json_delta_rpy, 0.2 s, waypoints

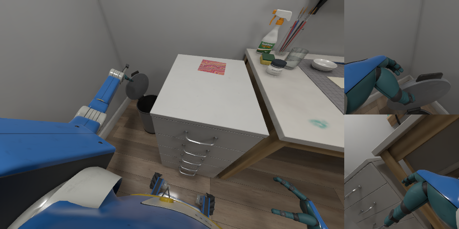R 302 -334 558, 23 96 -17, 97 -22 9, 96, tips 15 -12 123, 21 106 124, 4 106 125. L 734 612 588, 68 -11 -72, -16 -99 0, 70, tips 15 -4 124, 21 -89 125, 4 -89 125. Base. Head 20 50. Camera 124 26 1089, 60 22 -77, 34 -94 0

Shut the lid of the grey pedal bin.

{"right": {"position": {"x": -0.2, "y": -0.3, "z": -0.1}, "index": {"index_x": 0.0, "index_y": -0.1, "index_z": 0.0}}, "left": {"position": {"x": 10.6, "y": -12.2, "z": -22.7}, "rotation": {"roll": 0.2, "pitch": -0.4, "yaw": 0.5}, "thumb": {"thumb_x": 0.2, "thumb_y": 0.3, "thumb_z": 0.0}, "middle": {"middle_x": 0.0, "middle_y": -0.2, "middle_z": 0.0}}, "base": {"forward": 0.1, "left": 0.1, "turn_left": 0.0}}
